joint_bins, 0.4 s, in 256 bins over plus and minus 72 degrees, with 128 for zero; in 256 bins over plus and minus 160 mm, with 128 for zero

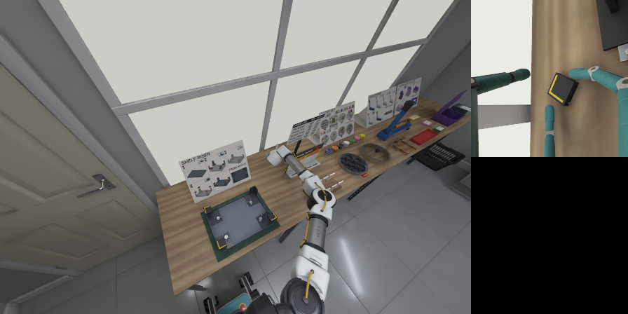R joints 90 61 -87 55 -133 48 57, 791 -706 39, 56 -55 -62, -44 43 -79, 67, tips 0 -39 199, 34 20 200, -34 20 200. Torso joints 246. Base. Camera 166 -46 964, 59 -29 -75, -44 -90 0

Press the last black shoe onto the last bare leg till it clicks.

126 125 128 122 129 124 126 97 128 128 128 128 128 128 128 128 128 128 128 128 128
